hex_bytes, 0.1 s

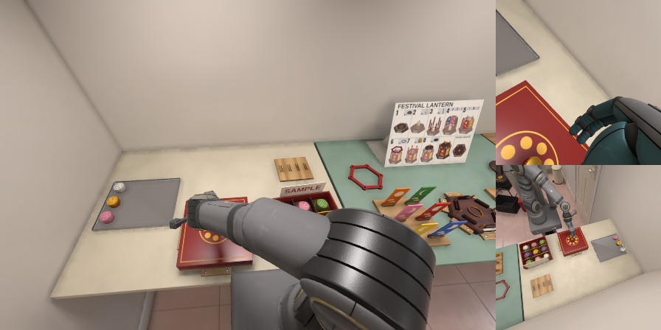R -114 564 315, 0 100 0, -7 0 100, 36, tips 13 15 105, 20 64 105, 6 64 105. Base. Head -5 48. Camera 732, 0 74 68, 100 0 0

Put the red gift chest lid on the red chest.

done
